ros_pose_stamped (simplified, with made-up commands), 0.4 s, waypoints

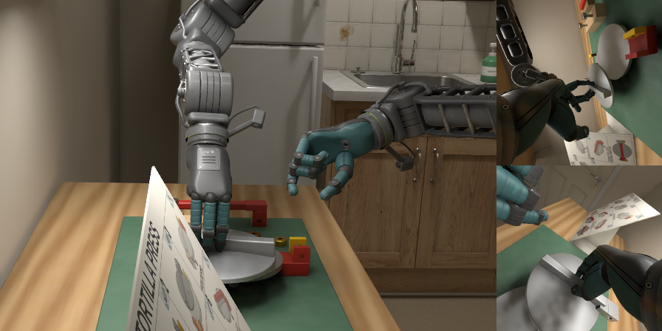R 364 117 103, -3 -8 -100, 32 94 -8, 12, tips 16 35 124, 21 63 125, 4 62 125, -12 61 121. L 241 178 186, 63 62 -46, -70 72 1, 20, tips 15 -23 124, 15 -71 125, 7 -44 74, -10 -40 66. Base. Camera 742 1114 496, -38 -89 -25, -92 38 4
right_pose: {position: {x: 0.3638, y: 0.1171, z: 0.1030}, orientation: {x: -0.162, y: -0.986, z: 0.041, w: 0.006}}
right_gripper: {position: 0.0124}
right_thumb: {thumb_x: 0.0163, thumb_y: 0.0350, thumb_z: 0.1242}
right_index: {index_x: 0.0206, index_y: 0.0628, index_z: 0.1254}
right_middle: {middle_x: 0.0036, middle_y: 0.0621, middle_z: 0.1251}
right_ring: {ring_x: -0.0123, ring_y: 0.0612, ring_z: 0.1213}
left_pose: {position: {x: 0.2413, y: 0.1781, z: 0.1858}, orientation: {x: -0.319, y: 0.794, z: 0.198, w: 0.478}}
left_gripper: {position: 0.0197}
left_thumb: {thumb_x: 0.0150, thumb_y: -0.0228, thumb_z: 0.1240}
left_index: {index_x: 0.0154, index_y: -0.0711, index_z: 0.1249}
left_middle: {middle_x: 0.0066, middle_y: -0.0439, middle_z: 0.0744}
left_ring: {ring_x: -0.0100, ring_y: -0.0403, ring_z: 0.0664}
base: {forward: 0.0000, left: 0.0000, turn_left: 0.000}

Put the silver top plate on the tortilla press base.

right_pose: {position: {x: 0.3204, y: 0.0496, z: 0.1019}, orientation: {x: -0.162, y: -0.984, z: 0.079, w: 0.015}}
right_gripper: {position: 0.0000}
right_thumb: {thumb_x: 0.0163, thumb_y: 0.0580, thumb_z: 0.1142}
right_index: {index_x: 0.0201, index_y: 0.0479, index_z: 0.1203}
right_middle: {middle_x: 0.0041, middle_y: 0.0560, middle_z: 0.1217}
right_ring: {ring_x: -0.0125, ring_y: 0.0585, ring_z: 0.1201}
left_pose: {position: {x: 0.2417, y: 0.1782, z: 0.1859}, orientation: {x: -0.319, y: 0.794, z: 0.198, w: 0.478}}
left_gripper: {position: 0.0196}
left_thumb: {thumb_x: 0.0151, thumb_y: -0.0225, thumb_z: 0.1241}
left_index: {index_x: 0.0154, index_y: -0.0713, index_z: 0.1249}
left_middle: {middle_x: 0.0066, middle_y: -0.0439, middle_z: 0.0738}
left_ring: {ring_x: -0.0100, ring_y: -0.0403, ring_z: 0.0662}
